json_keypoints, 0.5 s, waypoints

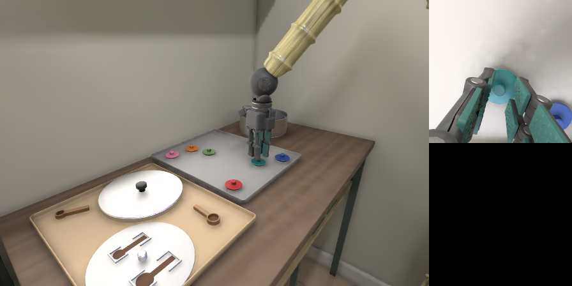R 683 -201 49, 0 0 -100, -58 -81 -1, 25. Base. Camera 547 554 408, 34 -85 -40, -93 -36 -1
{"arm": {"points": [682.5, -201.3, 169.3, 696.0, -182.4, 49.5, 669.8, -219.0, 49.2]}, "base": [0.0, 0.0, 0.000]}

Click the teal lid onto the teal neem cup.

{"arm": {"points": [681.5, -198.2, 153.2, 695.0, -179.3, 33.3, 668.8, -215.9, 33.0]}}
